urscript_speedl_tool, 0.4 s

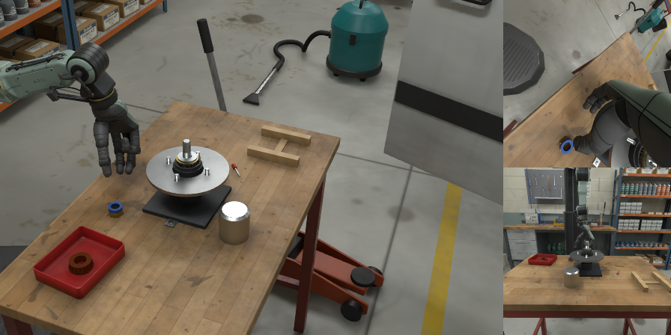R -288 823 1137, 10 84 -53, 27 49 83, 64, tips 19 16 149, 31 99 150, 8 100 150, -14 48 80. Base. Camera 898, 2 58 81, 100 -4 0

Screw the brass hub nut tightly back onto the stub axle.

speedl(in_tool([0.005, -0.059, 0.075, -0.54, 0.56, 1.05]), a=5)
rq_move(152)
set_thumb([0.000, 0.010, 0.000])
set_index([0.000, -0.018, 0.000])
set_middle([0.000, -0.017, 0.000])
set_ring([0.000, 0.000, 0.000])
set_base([0.000, 0.000, 0.000])
